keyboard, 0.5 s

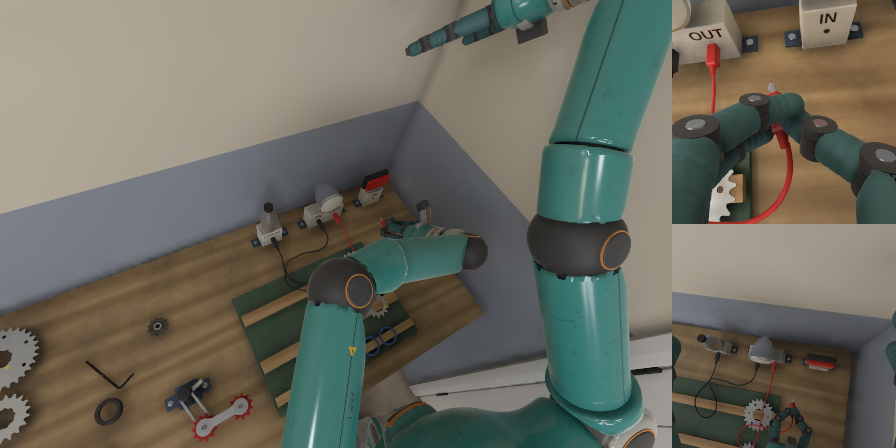R 209 243 495, -49 75 46, 74 8 66, 126, tips 0 -75 146, 12 74 147, -12 74 147. L 247 663 411, -37 69 62, 91 14 39, 0, tips 0 7 144, 12 3 141, -12 -13 147. Camera 771, 13 85 51, 99 -16 0

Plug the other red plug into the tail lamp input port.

L> d9 f52 w74 i4 e7 l1
